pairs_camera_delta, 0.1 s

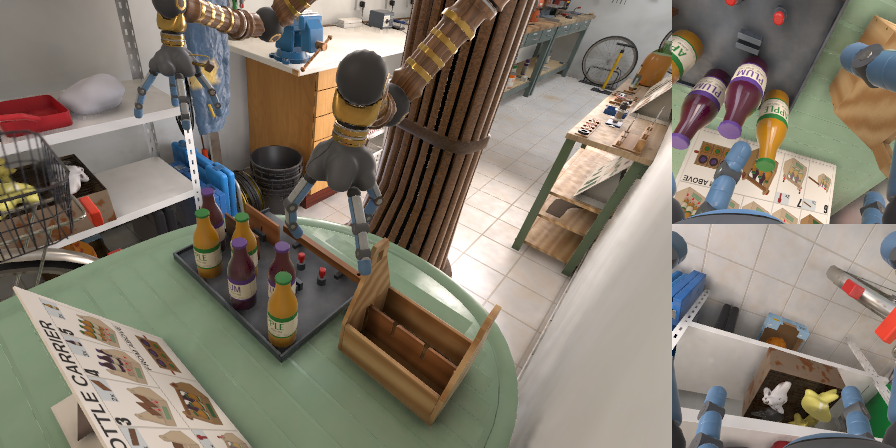R -458 -329 1090, -12 84 53, -88 15 -44, 195, tips 0 -110 179, 109 0 179, 0 109 179, -109 0 179. L -14 5 727, -20 82 53, 89 -7 44, 119, tips 0 75 179, 145 0 159, 0 -63 179, -146 0 157. Base. Camera 1384, 10 -79 -60

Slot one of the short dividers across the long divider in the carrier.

R: position x=+0 y=+0 z=+0 rotation rx=+0.0 ry=-0.1 rz=+0.1 | L: position x=-29 y=-17 z=+29 rotation rx=+0.7 ry=-3.5 rz=-1.5 grip=-18 thumb thumb_x=+0 thumb_y=-10 thumb_z=+0 index index_x=+1 index_y=+0 index_z=-1 middle middle_x=+0 middle_y=+12 middle_z=+0 ring ring_x=+0 ring_y=+0 ring_z=+0 | base forward=+0 left=+0 turn_left=+0.0
